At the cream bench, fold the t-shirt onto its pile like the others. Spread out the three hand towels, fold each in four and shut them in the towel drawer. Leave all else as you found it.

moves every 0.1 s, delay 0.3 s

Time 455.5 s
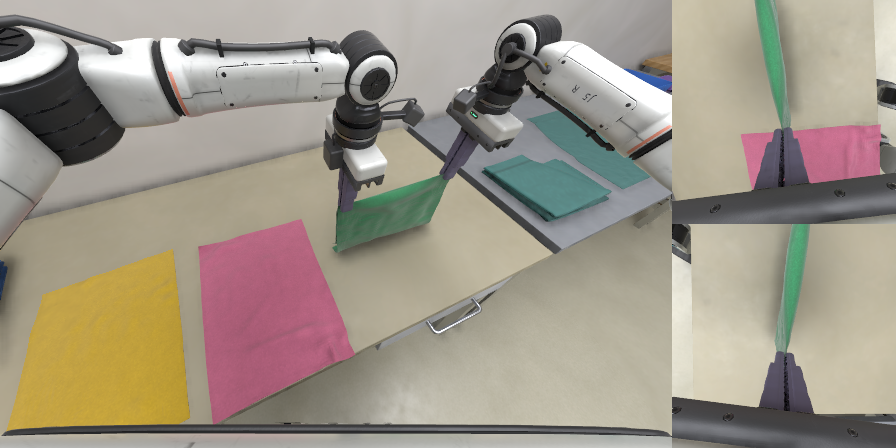C550 R561595368494599513462486591002e598544294 L501595342494599513538514409003e436524305 E500550

hold
hold
hold
hold
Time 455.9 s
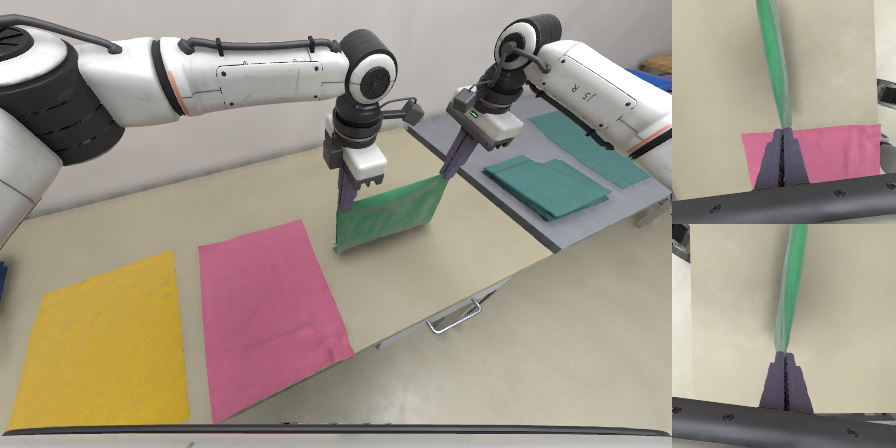C550 R561595368494599513462486591002e598544294 L501595342494599513538514409003e436524305 E500550

hold
hold
hold
hold
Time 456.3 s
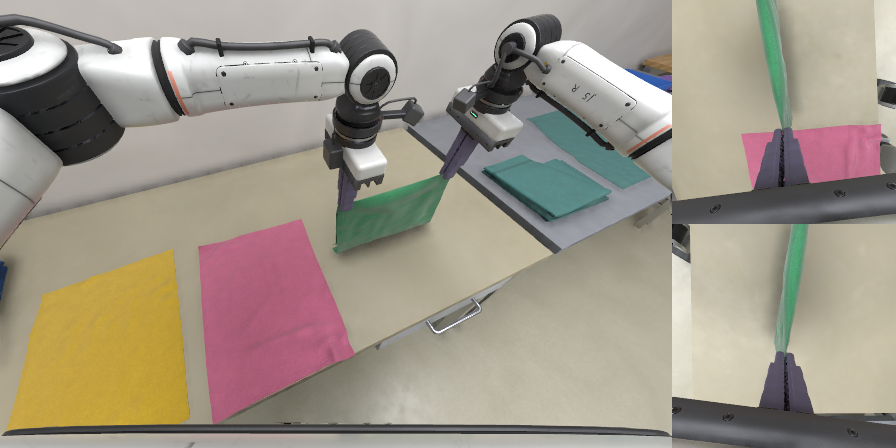C550 R561595368494599513462486591002e598544294 L501595342494599513538514409003e436524305 E500550

hold
hold
hold
hold
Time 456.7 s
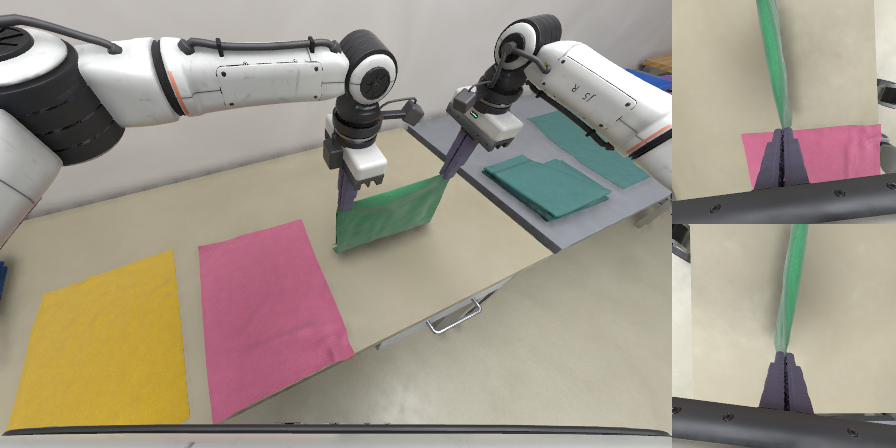C550 R561595368494599513462486591002e598544294 L501595342494599513538514409003e436524305 E500550

hold
R498508504 L499508504
R497516507 L497516507
R497520507 L497520506
R498520504 L498519504
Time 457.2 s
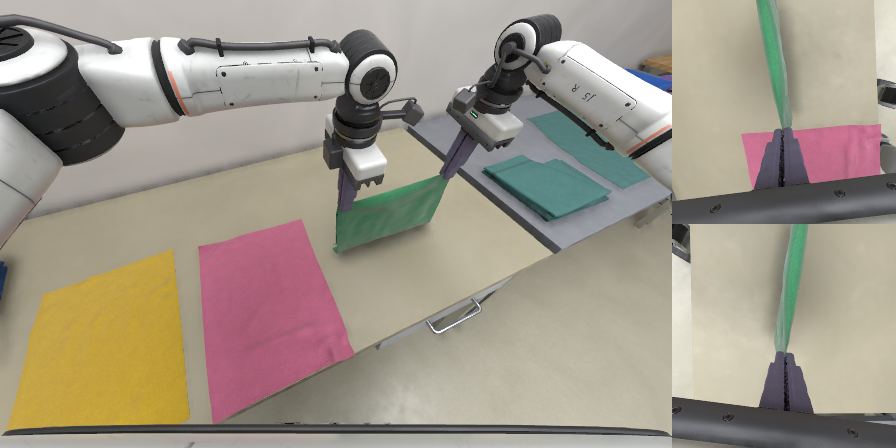C550 R561596369494599513462486591002e598544295 L501596343494599513538514409003e436525305 E500550

R500519500501500500500 L500519500501499500500
R502519497 L502519497502500500500e501506501
R503519493502500501500 L503519494502500500500e500503500
R504518490503500502500 L504518491503500501500e502505501
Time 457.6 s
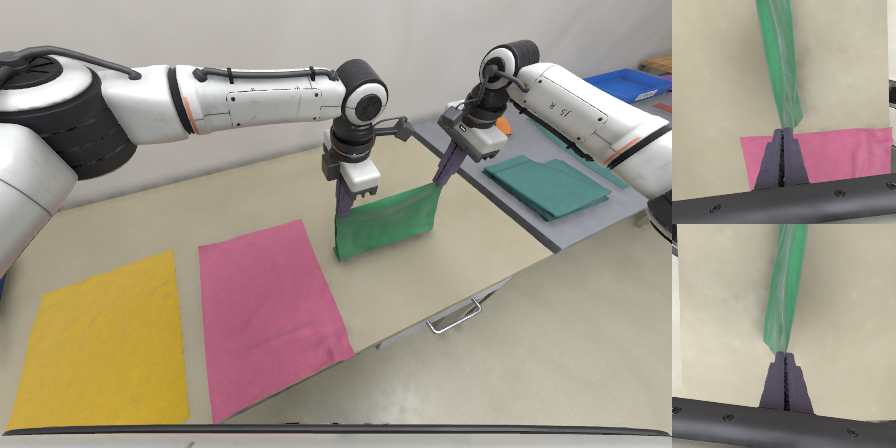C550 R560605371495599513461486591002e596548295 L500605345494599513539514409003e436530306 E500550

R506517485503500502500 L506517485503500502500e503506500
R508517481503500502500 L509517480504500501500
R509519479503500501500 L509519479504500501500
R509520479503500501500 L508520479503500502500
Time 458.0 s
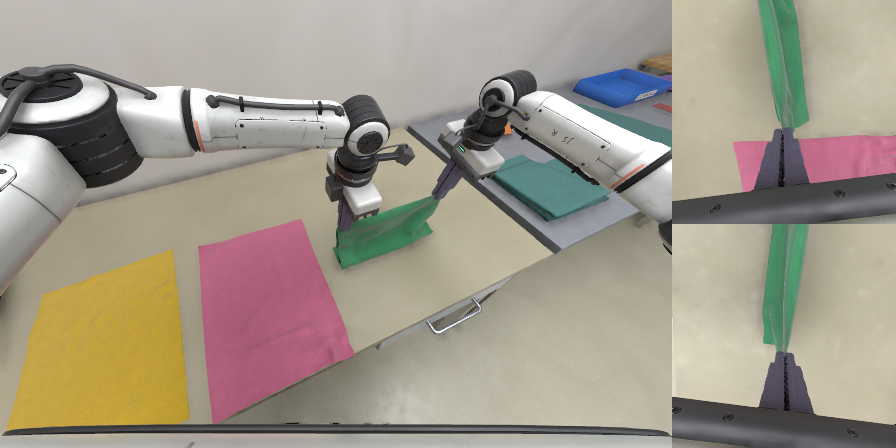C550 R562614365492598518462481590002e603553289 L503614339493598518538519410003e437532306 E500550

R509521479503500502500 L509521480502500501500
R509522479503500502500 L509522479502500501500
R508522480503500501500 L508522479503500501500
R508522480503499501500 L508522480503500501500
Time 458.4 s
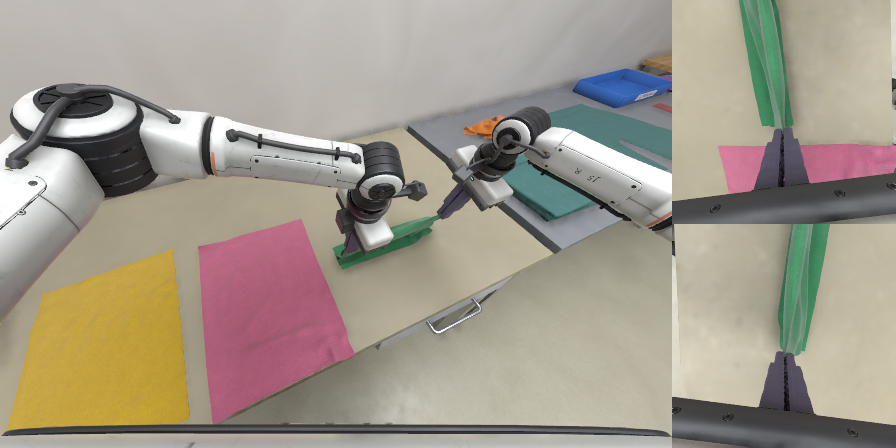C550 R566622357491597522462476590002e613557279 L506622331491597522538524410003e441536306 E500550

R508521481503500502500 L508521481503500501500e516508497
R508520482502500502500 L508520482503500502500
R507518484502500501500 L507517484503500501500
R506516487503500501500 L505515487502500501500
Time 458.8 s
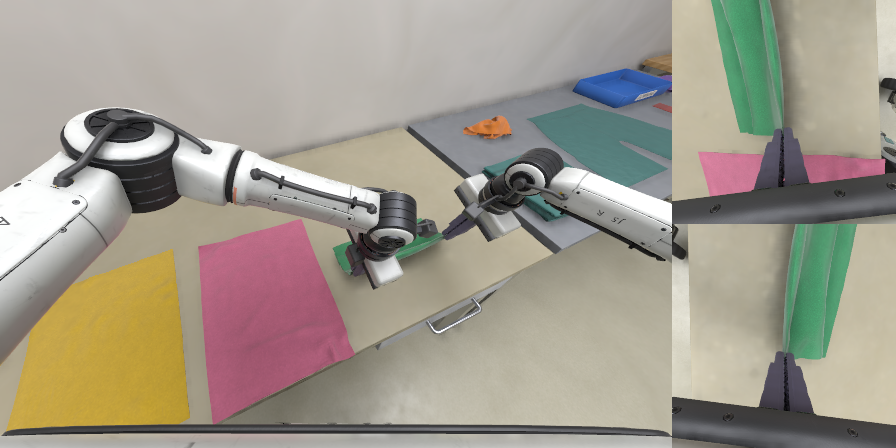C550 R570633347488595527463470588002e620559268 L510633321489596527537530412003e447540305 E500550

R504513489 L504514489502500501500
R503511490502500501500 L504511491502500501500
R502507494 L502506494
hold
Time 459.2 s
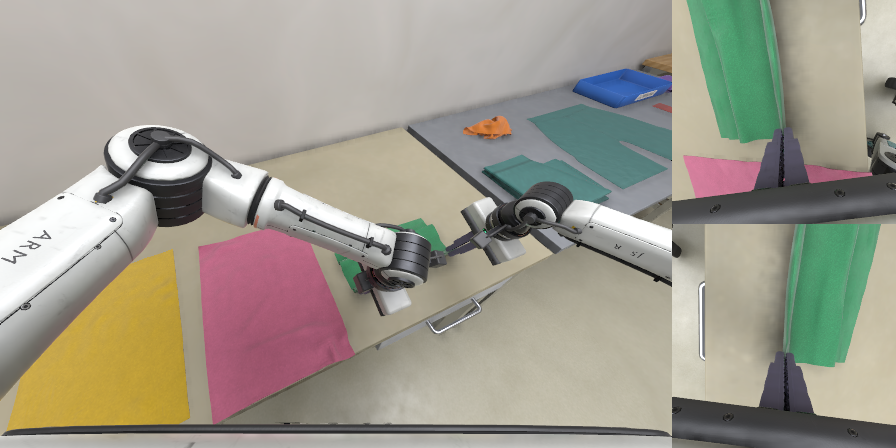C550 R572639342487594530463467587002e624559262 L512639316487594530537533413003e453545304 E500550

hold
hold
R500489502499500499500 L500489502499500499500
R499478503497500498500 L499478503497500499500
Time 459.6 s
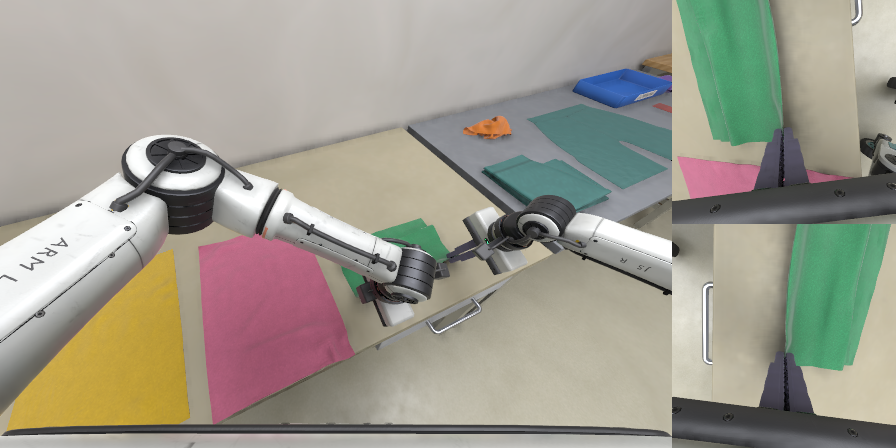C550 R573640340486594531464466587002e625559260 L513640314487594531537534413003e454546303 E500550

R498474504496500498500 L498475504496500499500
R498477505496500499500 L498477505496500498500
R498479506496500499500 L498479505497500498500
R498480506497500498500 L497480506497500499500e491485502
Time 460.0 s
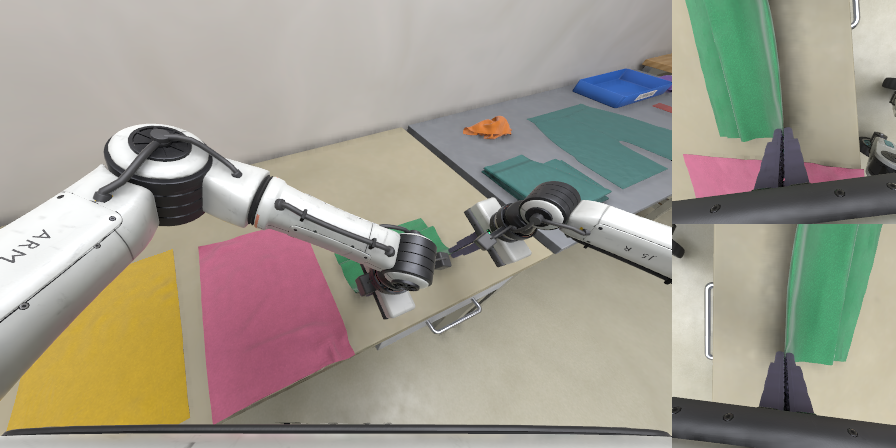C550 R572632342489596527463470588002e624558262 L513632316489596527537529412003e451542304 E500550

R497481507497500498500 L497481507497500499500e492487502
R497482508497500499500 L497482509497500499500
R496483509497500499500 L496483509497500499500
R496485509497500499500 L496485509497500499500
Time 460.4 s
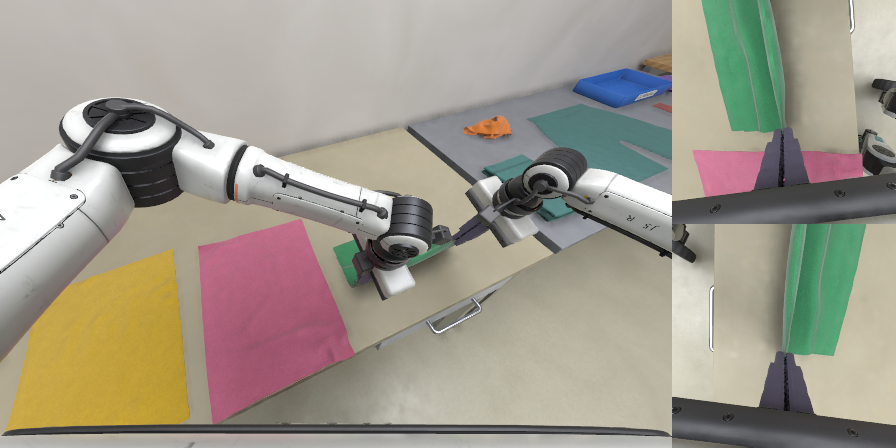C550 R571624344491597523463475589002e622556268 L511623318491597523537525411003e446536305 E500550

R497491506 L498491505
hold
hold
hold
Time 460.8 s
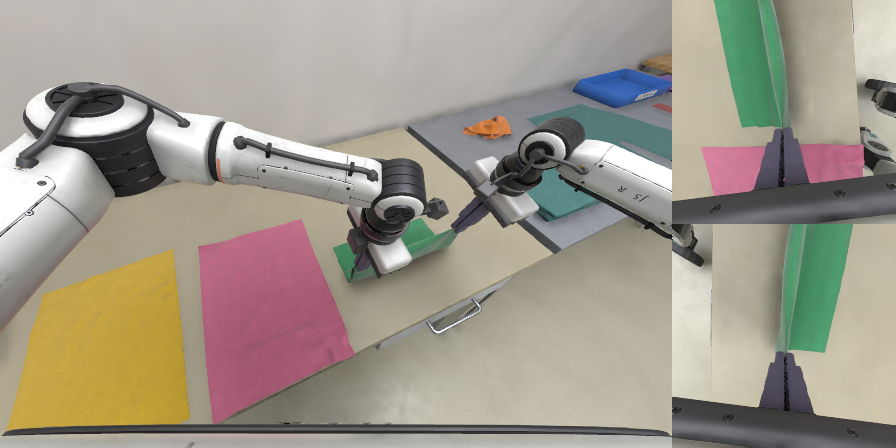C550 R570618348492598519462479590002e618555273 L510618322492598519538521410003e442534306 E500550

hold
hold
R497491508499500499500 L497491508
R494482516 L493482516499500499500
R491479519498500499500 L491479520498500499500
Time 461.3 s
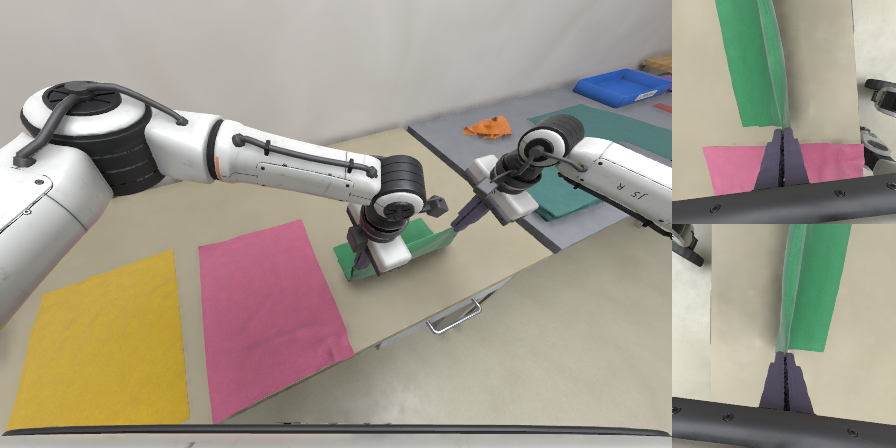C550 R570618348492598519462479590002e618555273 L510617322492598519538521410003e442534306 E500550

R491480518 L492481519498500500500
R493482518499500499500 L493483518499500500500
R493485518 L493485518499500499500
R492487518499500499500 L492486518499500499500
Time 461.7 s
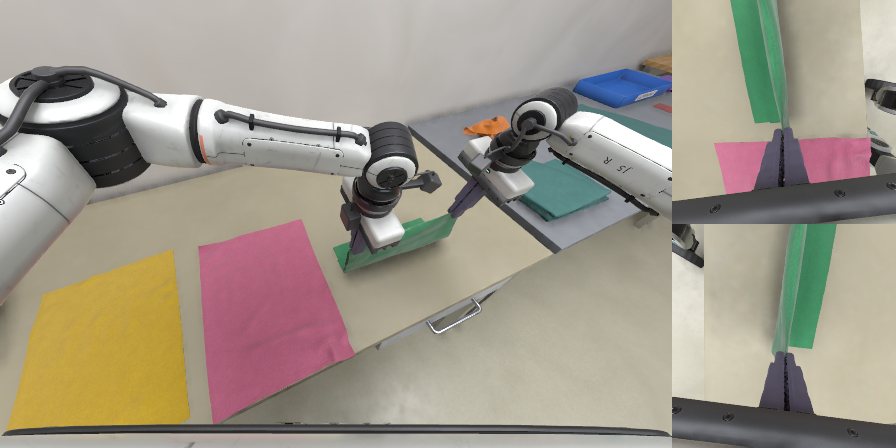C550 R567609355493598517462482591002e612552281 L507609329493598517538519409003e439531306 E500550

R493488518 L492488518498500500500
R493488518499500499500 L493488518
R493489518 L493489518499500500500e498494499
R492490518499500500500 L492491518499499499500e497494499
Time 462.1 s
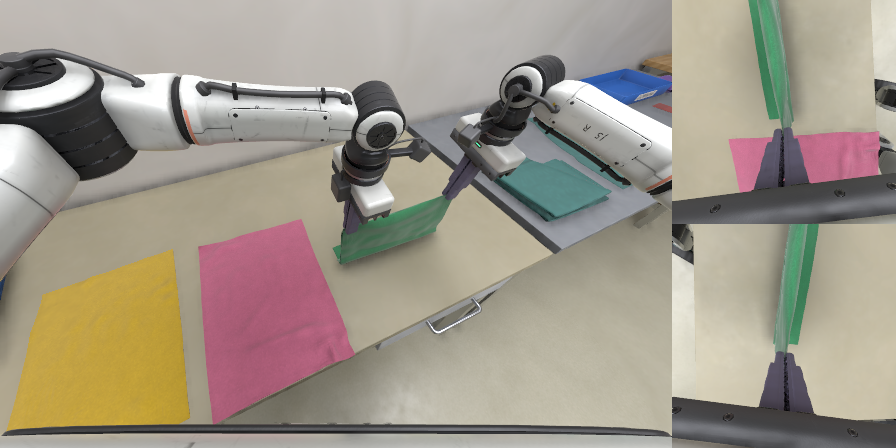C550 R563603363494599515462484591002e605549289 L503603337494599515538516409003e436529305 E500550

R493492516 L493493517
R496496510500500499500 L496496510
hold
hold
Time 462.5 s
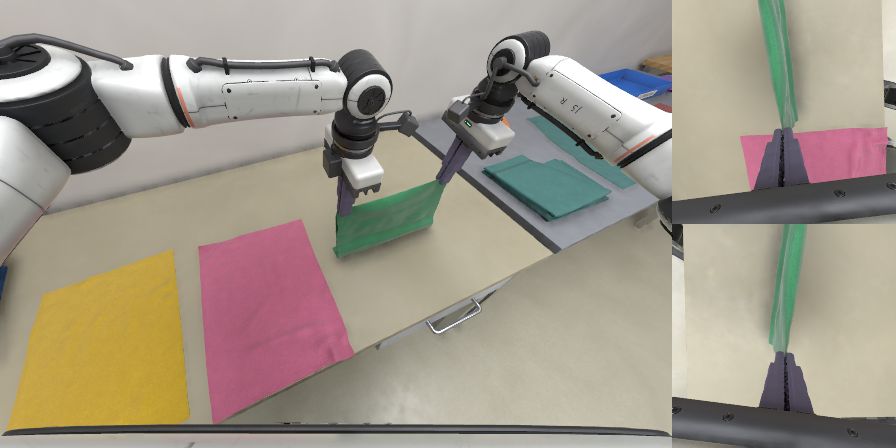C550 R560599371494599513462486591002e596546295 L500599345495599513539514409003e436527305 E500550

hold
hold
hold
hold
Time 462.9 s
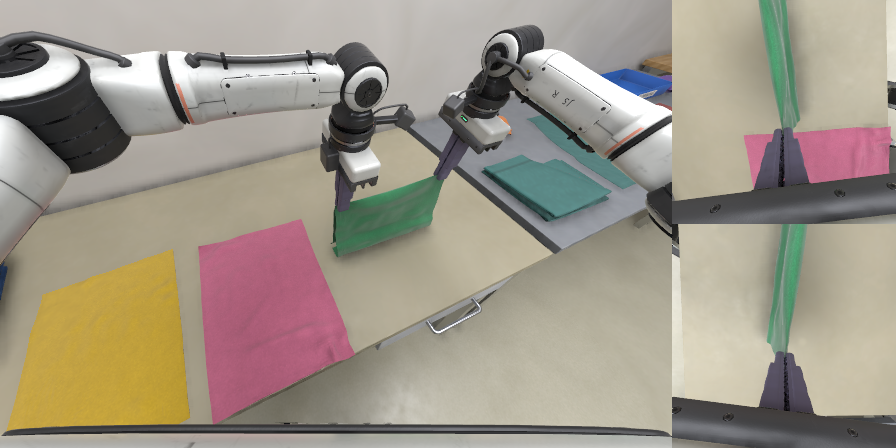C550 R560598372495599513462486591002e595545296 L500598346495599513539514409003e436527305 E500550

hold
R501506497 L501506497
R503512493 L502512494
R505514491 L504514491
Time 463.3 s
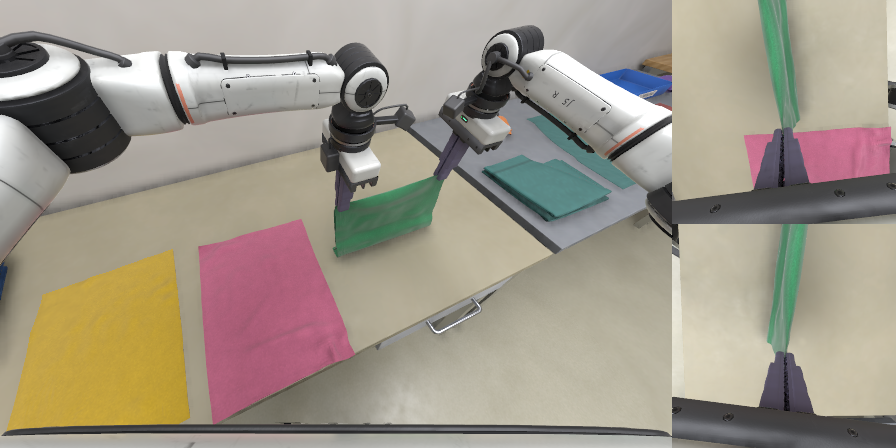C550 R560599372495599513462486591002e595545296 L500599346495599514539515409003e436527305 E500550

R505513489500500501500 L505513489
R505513487 L505512487
R506512485501500501500 L506512486501501500500
R507512484 L507513484502500501500
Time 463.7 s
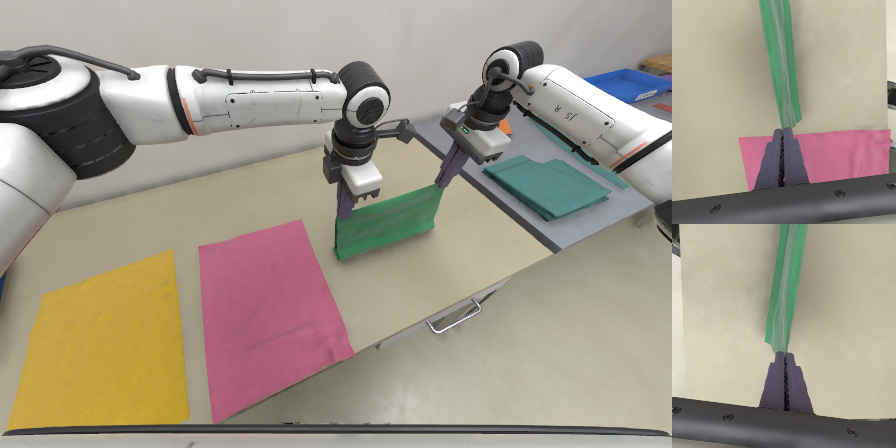C550 R561604368495599513462485591002e599549293 L501604342494599513539515409003e436529305 E500550

R507513482502500501500 L508513482502500501500
R508513481502500501500 L508513481502500501500
R508514481502500501500 L508514481502500501500
R507515482502500501500 L508516481502500501500e508502500
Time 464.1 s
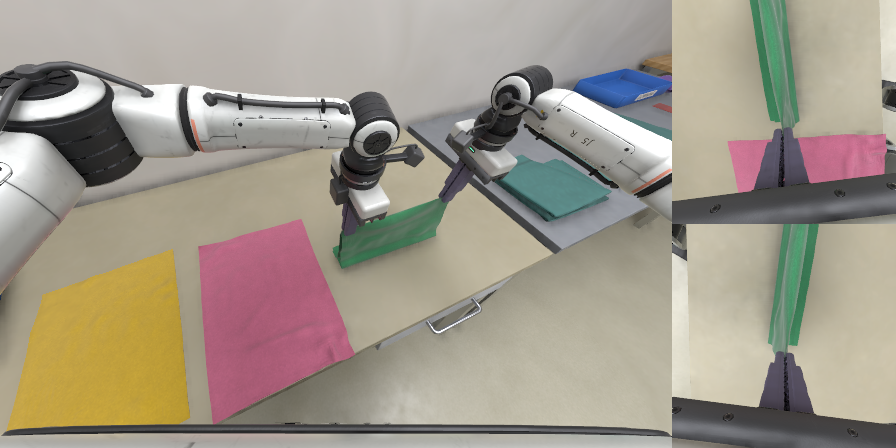C550 R564610361494599516462483591002e607552286 L504610335493599516538517409003e437532306 E500550

R508517481502500501500 L507517481502500501500
R508518481502499501500 L508517481502500501500
R508518482502499502500 L508518482502500501500
R507519483502500502500 L507519483503500501500
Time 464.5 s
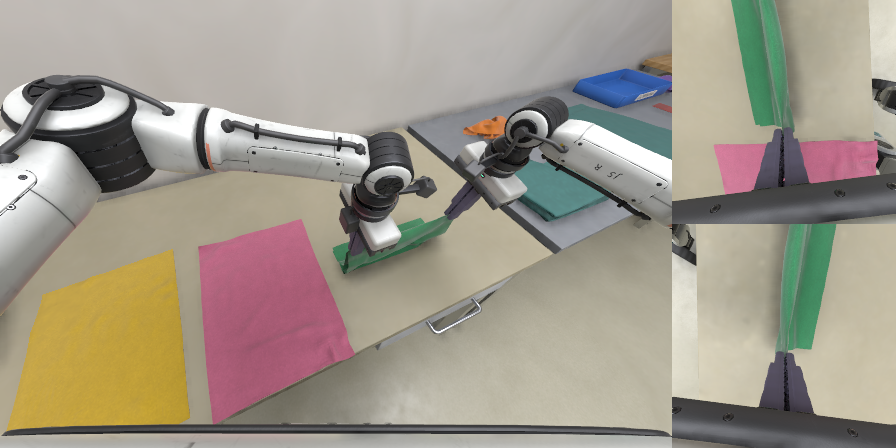C550 R568617352492598519462479590002e615555277 L508617327492598519538521410003e441533306 E500550

R507520484503500501500 L507519483503500501500
R506519485503500501500 L506519485503500501500
R506519486503500502500 L506519486503500501500
R506519488503500501500 L505519488503500501500
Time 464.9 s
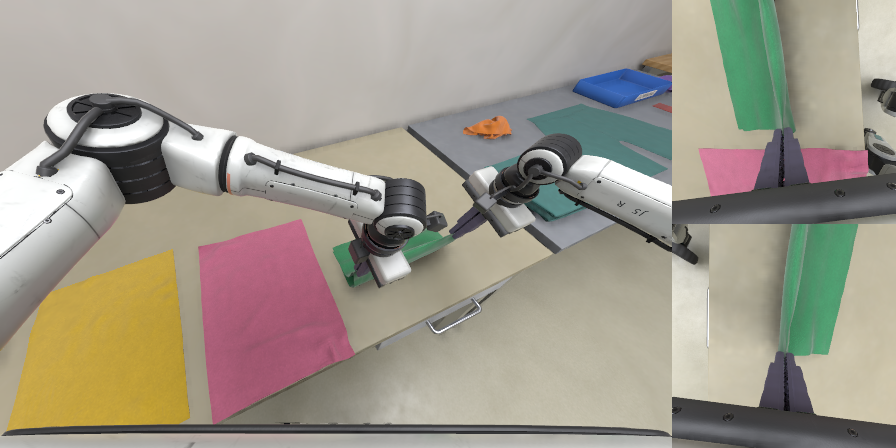C550 R571625345490597523462475589002e621557268 L511625319490597524538526411003e446538305 E500550

R505518489502500501500 L505518489502500501500
R504517490502500501500 L504517491502500501500
R503516492503500501500 L503515492502500501500
R502514493503500501500 L502514493503500501500e511504497
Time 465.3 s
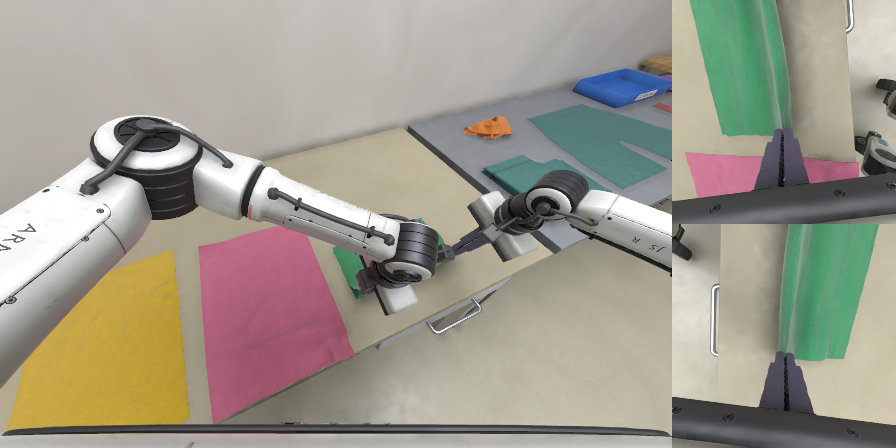C550 R573633339488595527463470588002e625557260 L514633313488595528537530412003e452543304 E500550

R502512494502500501500 L502512495e510504497
R502507497 L502507497
L501502499500500500500
R500500500
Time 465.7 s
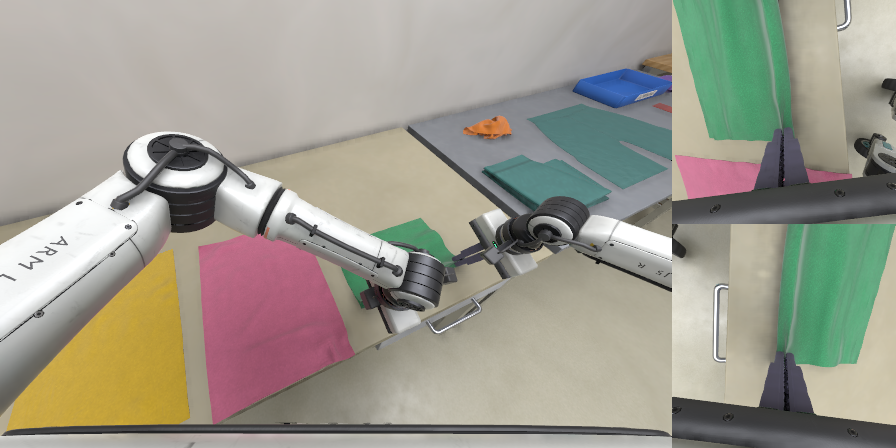C550 R575640336487594531463466587002e627558256 L515640310487594531537534413003e456546303 E500550

L499500500
R500501500 L500501500
R500505499498500499500 L500505499498500499500
R501508498495500498510 L501508498495500498508
R501505498495500498508 L501505498495500498500
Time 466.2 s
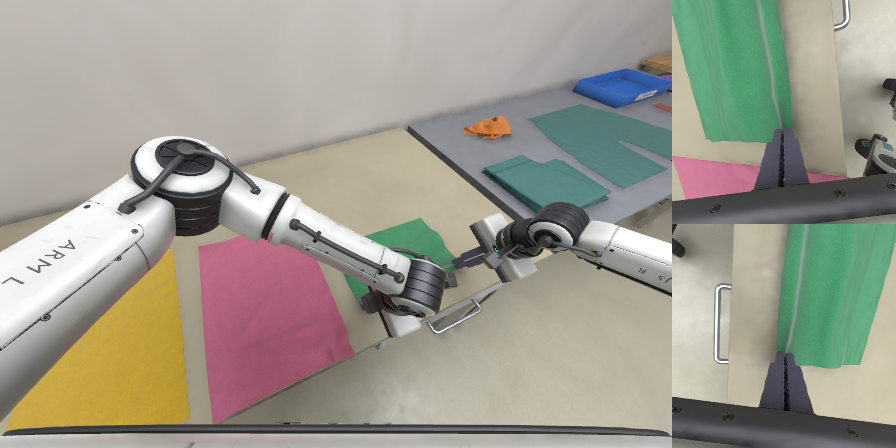C550 R575640336487594531463466587002e627558256 L515640310487594531537534413003e457546303 E500550

R501502498497500498518 L501501497497500499517
R501499497498500499500 L501500497498500499500
R501499497498500499517 L501499497498500499510
R501499497 L501498497498500499500
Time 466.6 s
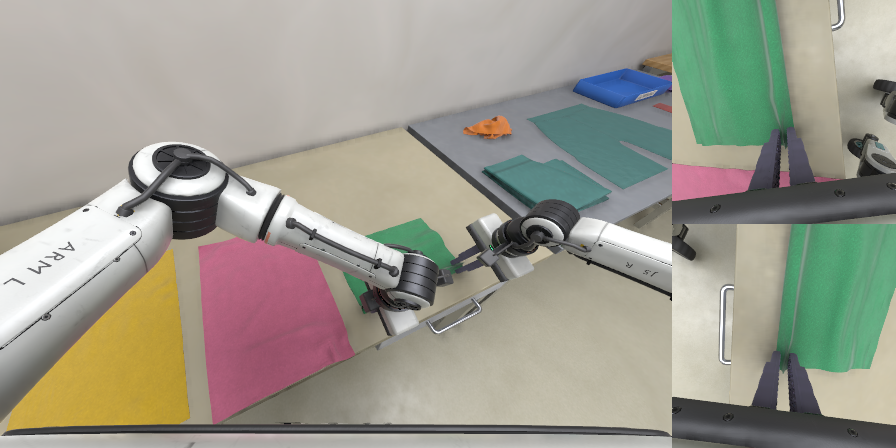C550 R575643334489596525462473589012e625559259 L515643309489596525538527411020e455548303 E500550

R501498496498500499518 L502498496498500499509
R503494494496500499500 L503494494497500499500
R503489494495500498500 L503490493495500498500
R502483497494500497500 L501484497493500497500
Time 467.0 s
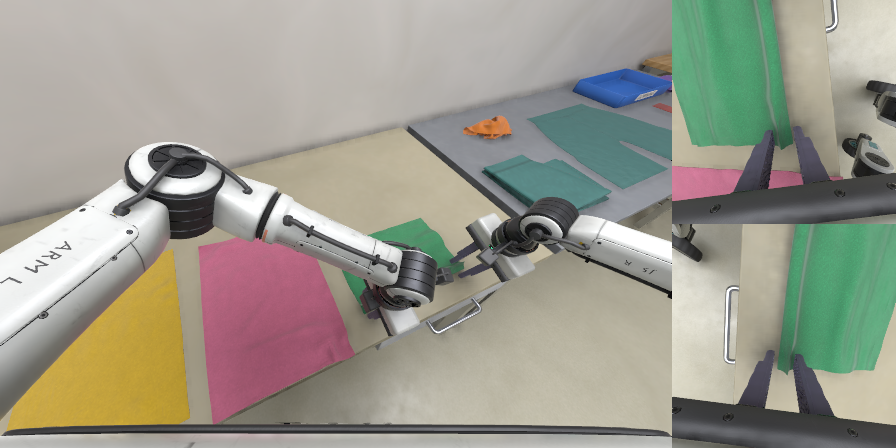C550 R576642333491597522462477590038e625559259 L516642307491597522538524411039e454548303 E500550

R498478502493500497500 L499478502492500497500
R496471507492500497500 L497470507493500497500
R496468510492500497500 L496468510493500497500
R497478507 L497479507
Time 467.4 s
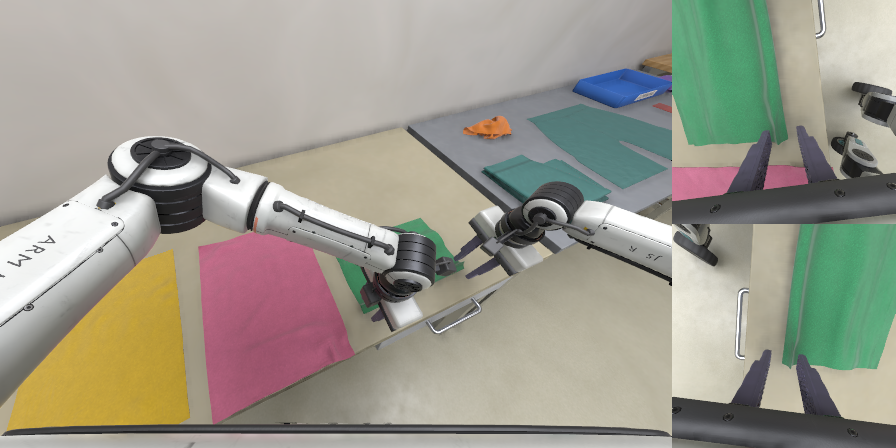C550 R576633332495599512461487591038e624558263 L516633307495599512539513409039e449545304 E500550

R499493502
hold
hold
hold
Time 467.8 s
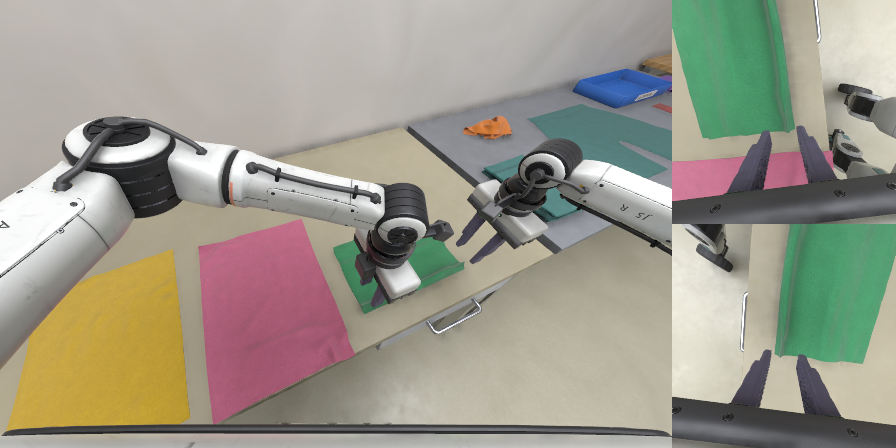C550 R575626335497600507461493592038e621556269 L516626309498600507539507408039e444542305 E500550

hold
L499500500
R499498501 L499498500 B500500499
L499498501 B500500497
R498499502 L499499501 B500500495
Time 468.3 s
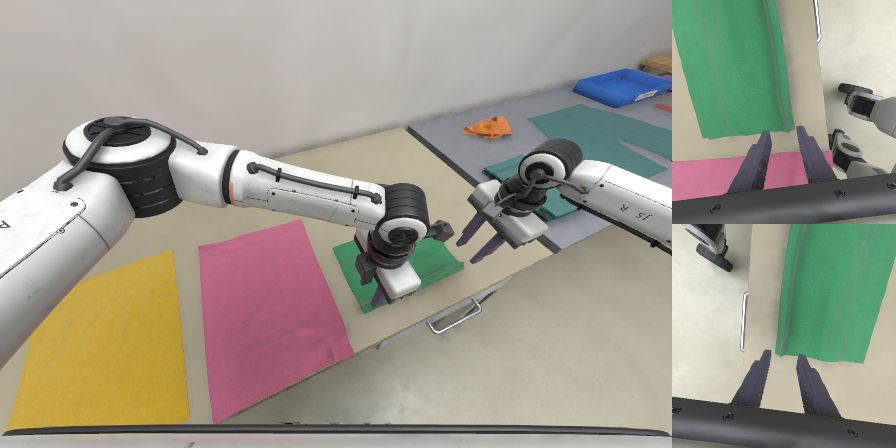C550 R575626335497600507461493592038e621556269 L515626309497600507539508408039e444542305 E500550

R497500502499499500500 L498500500499499500500 B500500493
R496500503 L497500500e497496500 B500500492
R495500503500499500500 L495500501500499500500 B500500491
R494500504501498500500 L494500501500498500500 B500500489
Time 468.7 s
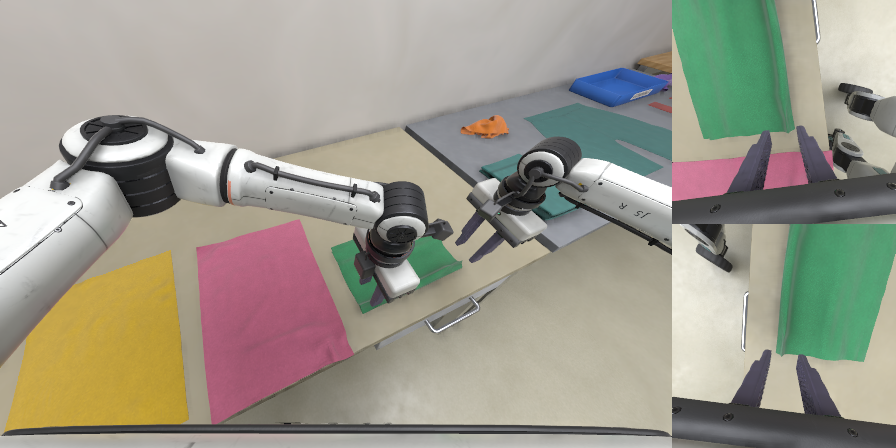C550 R574625336497600506460493592038e620556270 L515625309497600506540507408039e443542305 E500550

R492500505 L494500501500498500500 B500500488
R491500506500498500500 L493500501500498500500 B500500486
R489500506500497500500 L492500502500498500500 B500500485
R488500507500497500500 L491500502500497500500 B500500484
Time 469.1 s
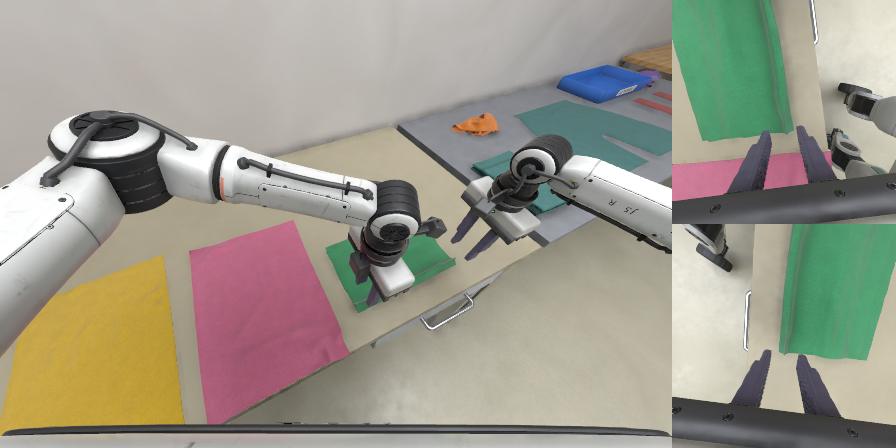C550 R571625338497600507458493591038e618557273 L512625310497600506542507409039e441540305 E500550

R487500508500497500500 L490499501500497500500 B500500483
R486500508500497500500 L490500501500497500500 B500500482
R486500508500497500500 L489500502500496500500 B500500481
R484500508500496500500 L488500501500496500500 B500500480
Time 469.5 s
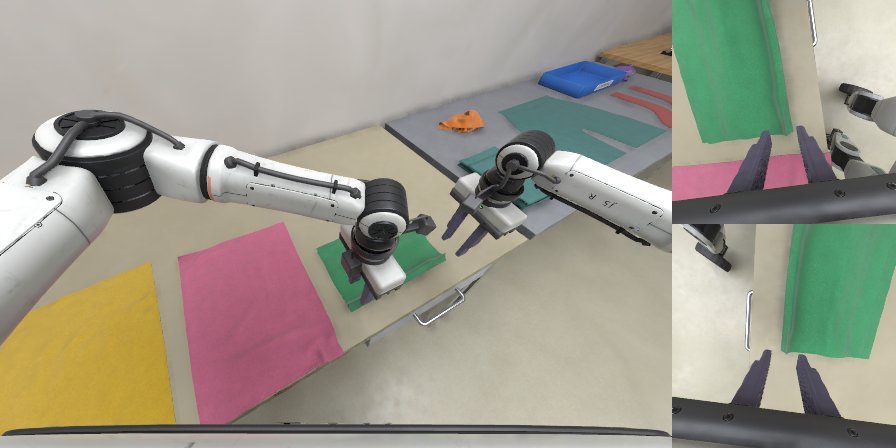C550 R566625340496600506454493589038e615558277 L508625310497600506545507411039e437540306 E500550

R483500508500496500500 L487500501500497501500 B500500479
R483500509500496500500 L487500501500496501500 B500500478
R482500509500496500500 L486500500500496500500 B500500477
R480500509500496500500 L486500500500496500500 B500500477
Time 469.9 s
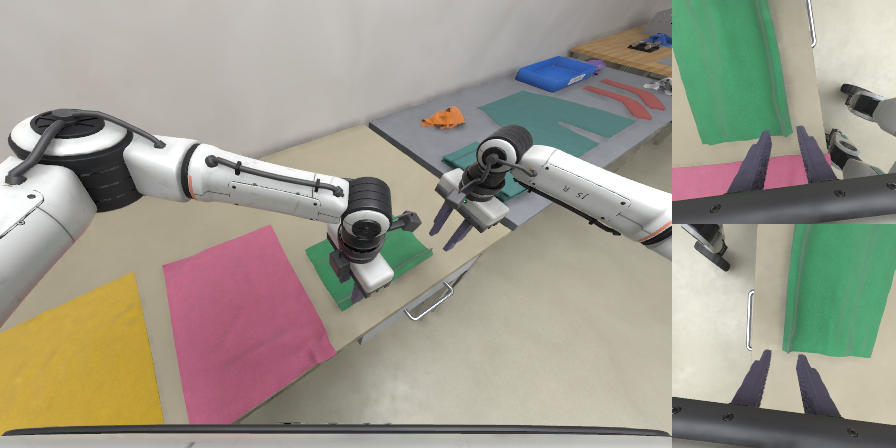C550 R558625344496600506449493586038e609559283 L502625311496600506551507414039e432540305 E500550

R479500509501496500500 L485500501500495500500 B500500477
R478500508501495500500 L485500500500495500500 B500500476
R478500508500495500500 L485500499500495500500 B500500476
R478500509500495500500 L484500500500495500500e487495498 B500500476
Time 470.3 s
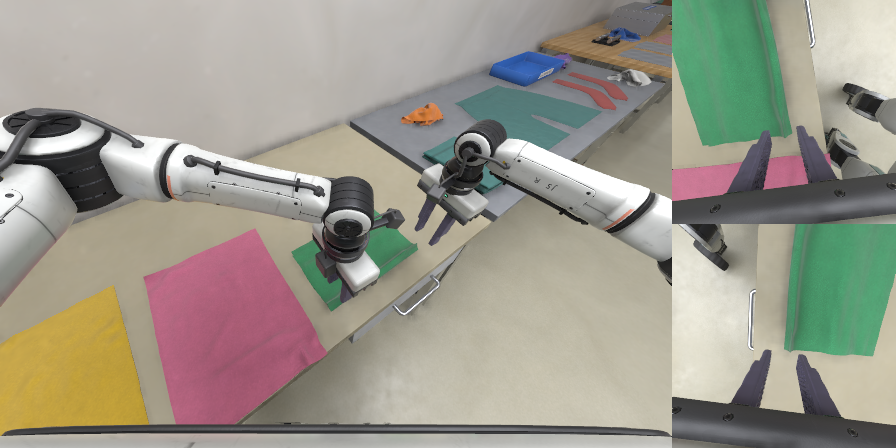C550 R551625348496600506444493583038e603560287 L497625311496600506556507417039e426540305 E500550

R477500508500495500500e482497512 L483500499500496500500 B500500476
R478500507500496500500 L484500499499496500500 B500500477
R477499507501496500500 L485500498499495500500 B500500477
R477501506500495500500 L484501497500495500500 B500500477
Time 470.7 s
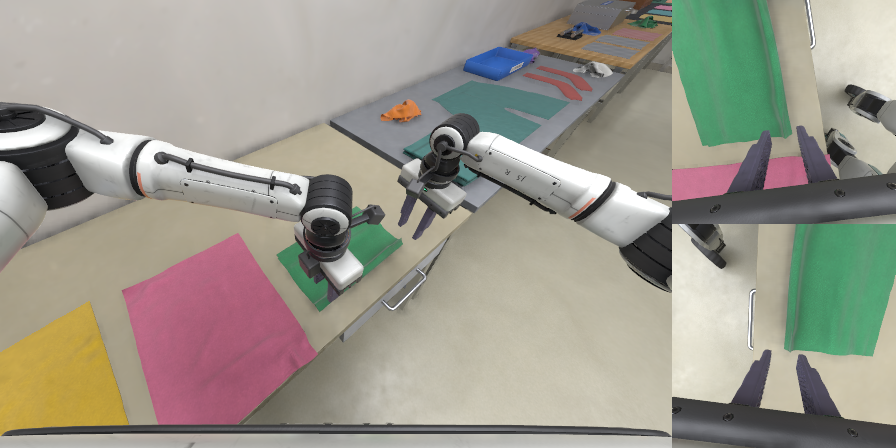C550 R539625352496600505437494578038e594560294 L489625310496600506562507422039e419538303 E500550

R478500506500495500500 L485500498500495500500 B500500477
R478500505500495500500 L485500498500495501500 B500500478
R478499505500495500500 L485500498500496501500 B500500479
R479499505500496500500 L486500497500496500500 B500500479
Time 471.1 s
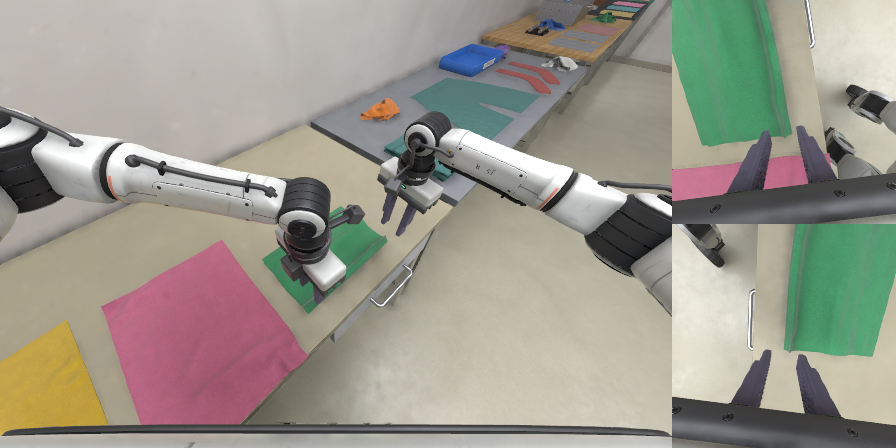C550 R529625354496600505432494573038e585559298 L482625310496600505568507427039e413538301 E500550

R480500504501496500500 L486500497500496500500 B500500480
R480501503501496500500 L487500497500496500500 B500500481
R480500503500496500500 L487500497500496500500 B500500483
R481500503500496500500 L487500497500496500500 B500500484
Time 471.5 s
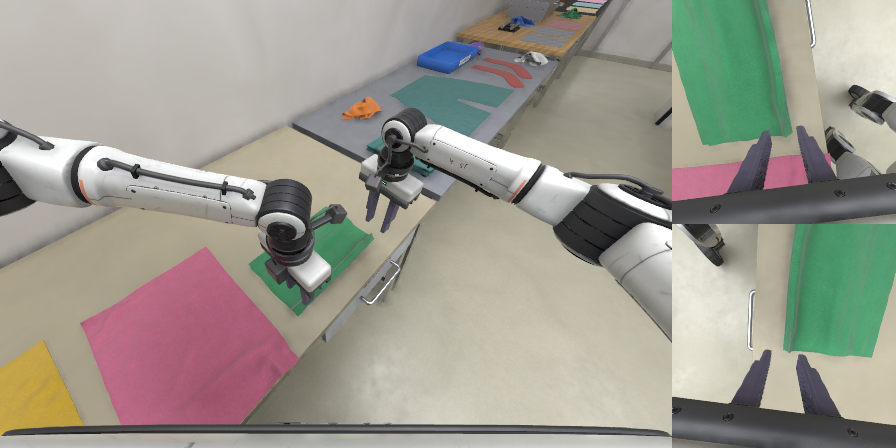C550 R520625356495600505427493568038e577558301 L476625308495600505573507432039e407537299 E500550

R482500502500496500500 L488500497500496500500 B500500485
R484500502500497500500 L490500497500497500500 B500500485
R485499502500498501500 L491500497500497500500 B500500487
R486500502500497501500 L491500497500497500500 B500500489
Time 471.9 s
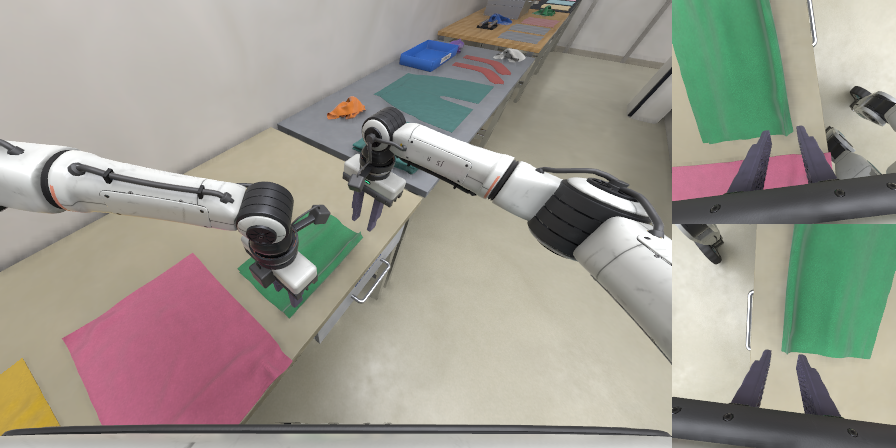C550 R511625357495600504423494563038e569558303 L470625307495600505577507436039e402537297 E500550

R487500501501497500500 L491500497500497500500 B500500490
R488500501501498500500 L493500498 B500500491
R490500501500498500500 L494500498499498501500 B500500493
R492500500500498500500 L494500498 B500500495
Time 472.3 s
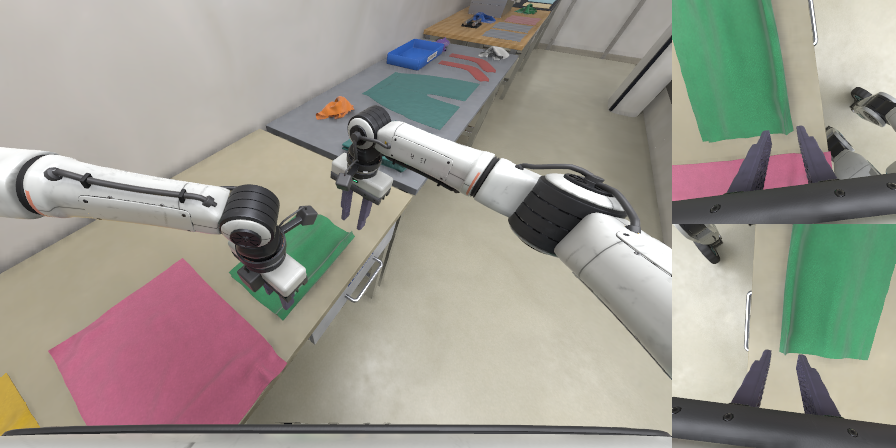C550 R506625358494600504421493561038e564557303 L467625306495600505579507439039e398537295 E500550

R493500500 L495500499500498500500 B500500496
R494500500500499500500 L497500499
R496500500 L498500499
R497500500500499500500 L498501499
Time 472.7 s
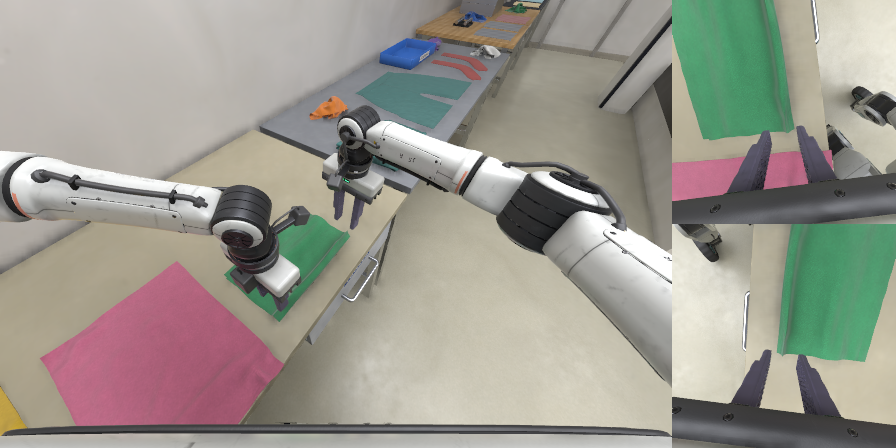C550 R502625358494600504419493559038e561557303 L464625305494600504581507442039e396537294 E500550

R498500500 L498500499500499500500
R498503500 L499502499
hold
R500501500
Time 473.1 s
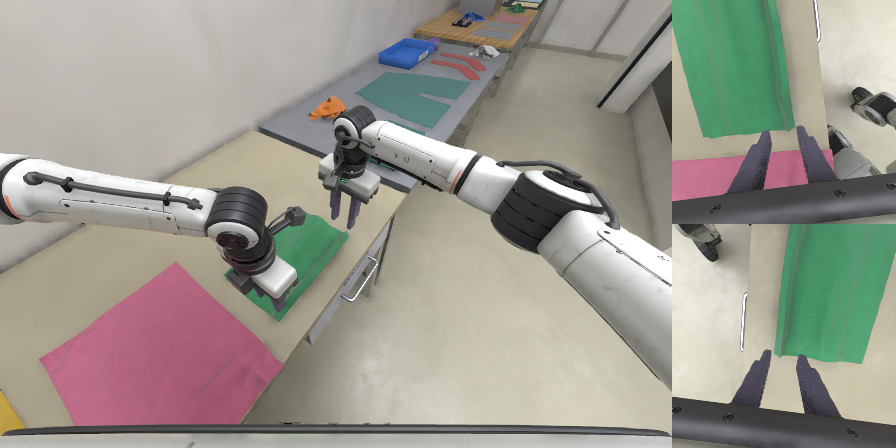C550 R501625358494600504418493558038e559556304 L463625305494600504582507443039e395537294 E500550

hold
L500500500
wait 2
R509498492502500501500 L496496507500507500500
R518498485504499502497 L491494513499514499500
R522501483504499502500 L490495516499517499500
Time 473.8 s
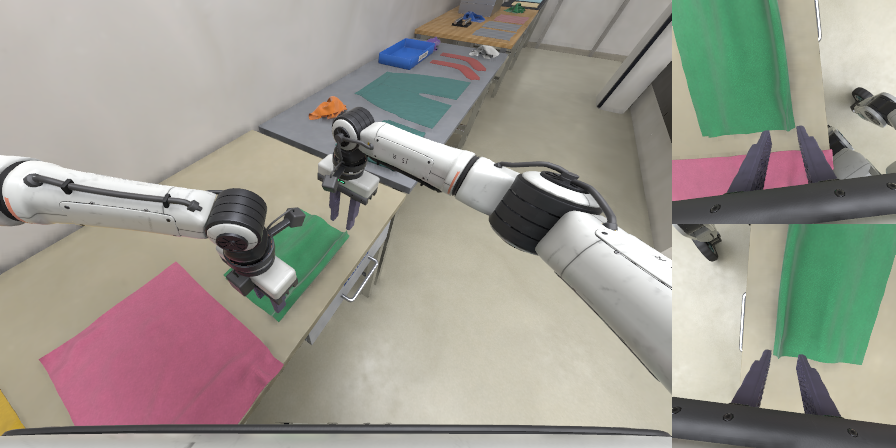C550 R500626358494600504418493557038e559557304 L463626304494600504582507443039e395538294 E500550

R519502483503499502500 L490497517499517500500
R517503484503499502500 L490497517500517500500
R517504485503499502495 L491497517500517499500
R515504486503499502500 L491498517499517499500
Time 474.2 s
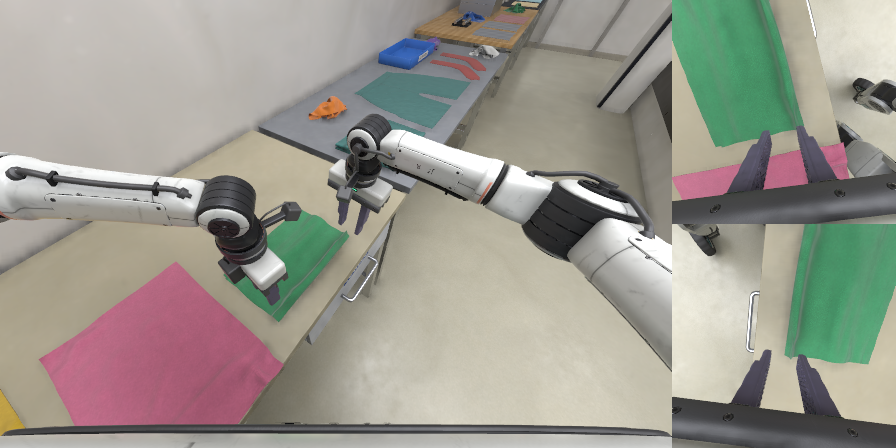C550 R509626351491599511418487556035e576560300 L459624311496600504566505425039e391536291 E500550

R513504488504499502500 L491499518499517500500
R511505490504499503500 L492500519500517500500
R510507490503499503500 L493500519500517500500
R509510490503500503500 L493500520500517500500e501497501
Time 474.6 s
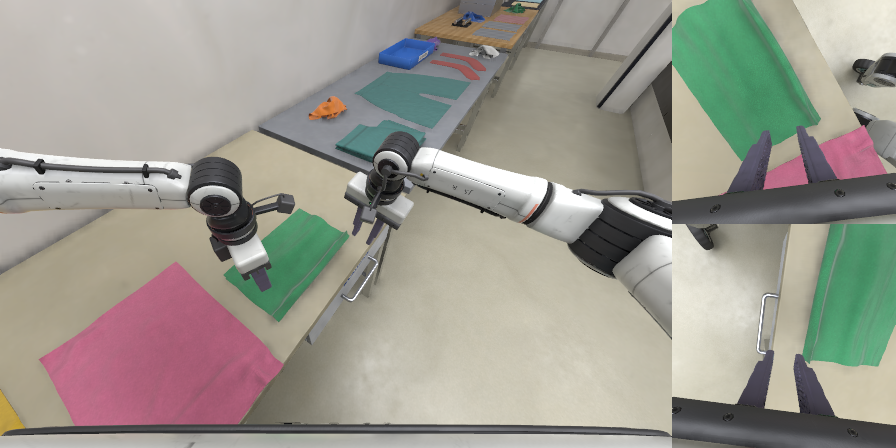C550 R515627346488598516418481554030e588562295 L455623318498600503547504412039e389535289 E500550

R509514491503500503497 L493500521500517500500e503496502
R508516491503500503500 L493500521500516500500
R507517492503500503500 L494500521499516500500
R506518493504500503500 L494500522499517500500
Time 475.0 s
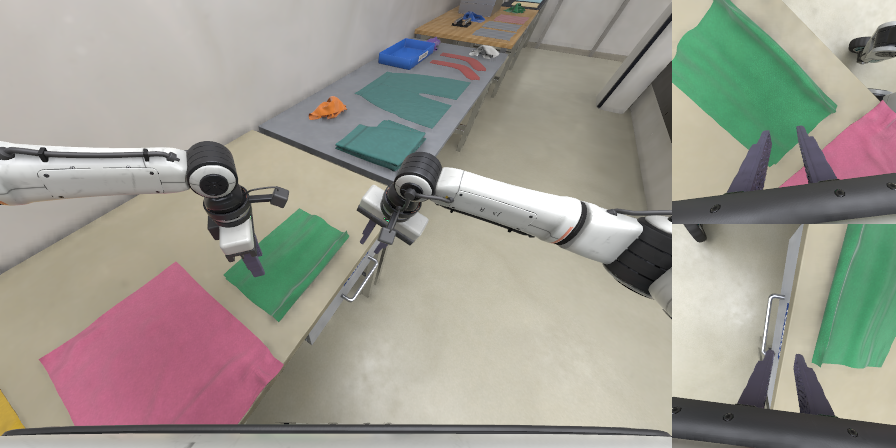C550 R519631341483596521418474552030e597565289 L452623327499600503522503403039e389535290 E500550

R505520494504500502497 L494500522500517500500
R504520496503500502500 L495500521501517500500
R502519498503500503500 L495500520500517500500
R501518500503500502500 L495501520500517500500
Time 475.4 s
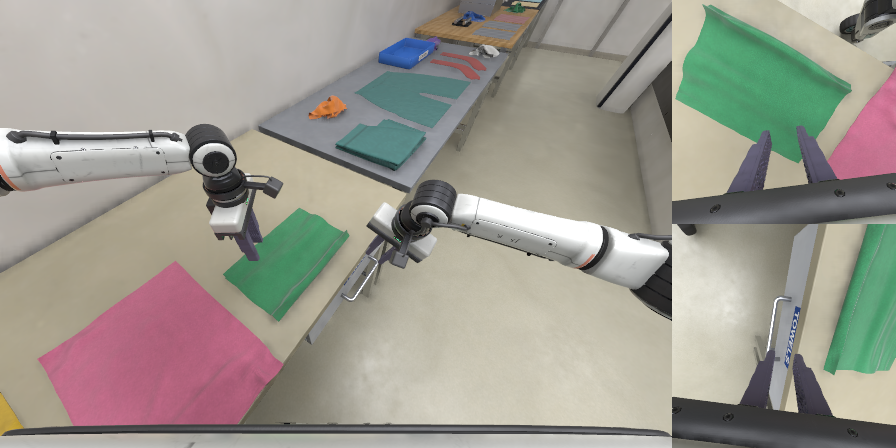C550 R522638338479594526420468550026e602568283 L449622336500600501497501400039e392535291 E500550

R501518500502500501500 L495502520500517500500
R500519500502500502500 L495503520500517501500
R500519500502500502500 L496504520500517501497e513501507
R500520500502500501500 L497504519500517500500
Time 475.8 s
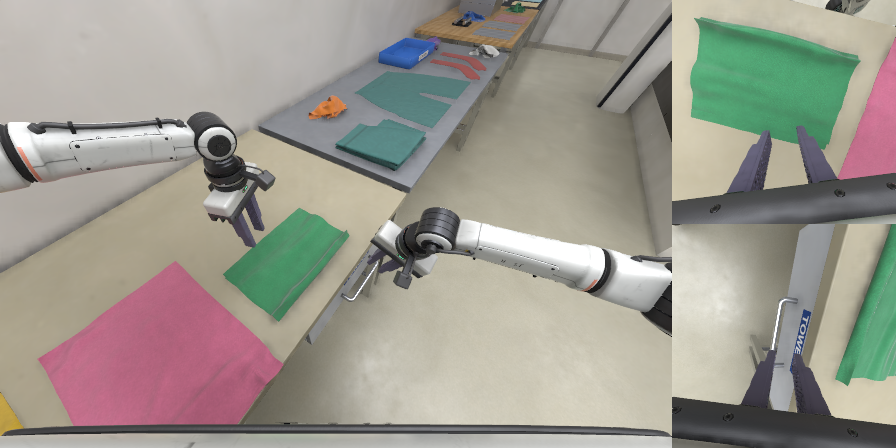C550 R523648337476592531421463549026e604572280 L447623346501600501468501405039e395537294 E500550

R500518500502500501500 L497504518500515500500
R500511500 L498503511500509500500
R500504500
hold
